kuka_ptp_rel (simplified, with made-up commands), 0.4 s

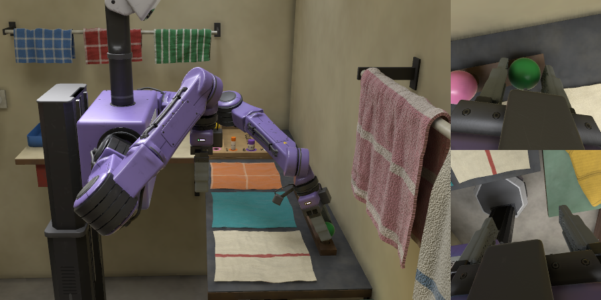R joints 150 87 74 139 10 -152 124, 269 -289 272, 0 0 -100, 0 -100 0, 94. L joints 96 -11 71 56 -76 -69 72, 604 -151 56, 42 -15 -89, -34 -94 0, 51. Torso joints 677. Base. Camera 283 -1377 735, 3 94 -34, 100 -3 1

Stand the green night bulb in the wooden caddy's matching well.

L: PTP_REL {A1 -0.01, A2 -0.04, A3 -0.04, A4 -0.05, A5 0.04, A6 0.00, A7 -0.02}
L: GRIP(46.9)
